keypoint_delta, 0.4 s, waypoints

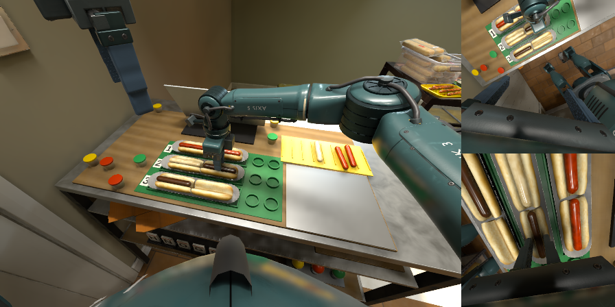R -35 414 383, 1 100 0, 25 0 97, 23. L -140 103 239, 1 100 0, 60 -1 -80, 110. Base. Head 0 44. Camera 477, 0 70 72, 100 0 0

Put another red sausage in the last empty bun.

R562442510491499504507499497 L500500500 B500500500 E499500
